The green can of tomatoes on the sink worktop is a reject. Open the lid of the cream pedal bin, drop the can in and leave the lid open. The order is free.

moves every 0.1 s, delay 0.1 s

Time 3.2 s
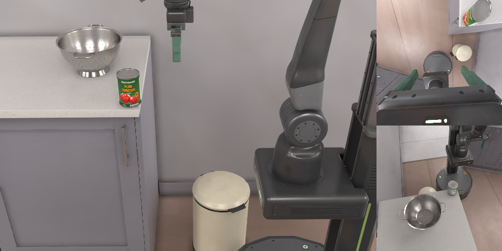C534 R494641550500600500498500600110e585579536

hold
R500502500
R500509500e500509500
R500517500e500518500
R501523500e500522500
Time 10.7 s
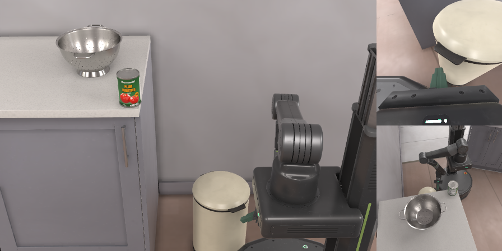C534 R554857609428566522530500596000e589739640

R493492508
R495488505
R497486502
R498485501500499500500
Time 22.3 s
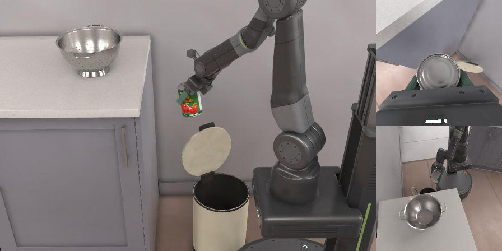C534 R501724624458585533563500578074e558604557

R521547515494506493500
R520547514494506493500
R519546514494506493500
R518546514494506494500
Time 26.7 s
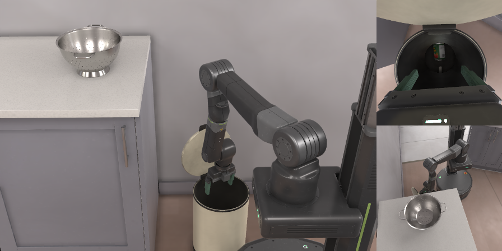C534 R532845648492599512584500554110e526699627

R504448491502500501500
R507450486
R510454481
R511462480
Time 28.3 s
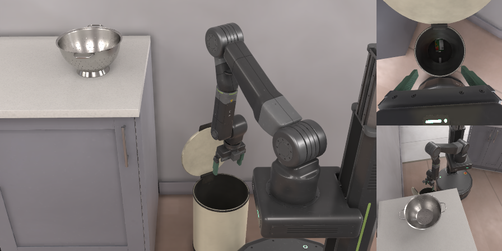C534 R539811636491599513584500554110e531662619

hold
hold
hold
hold
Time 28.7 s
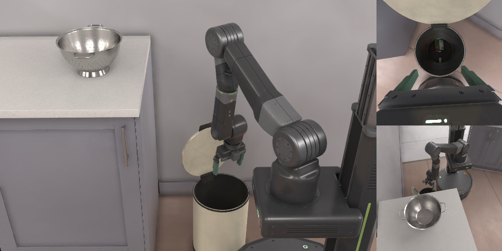C534 R539811636491599513584500554110e531662619

done
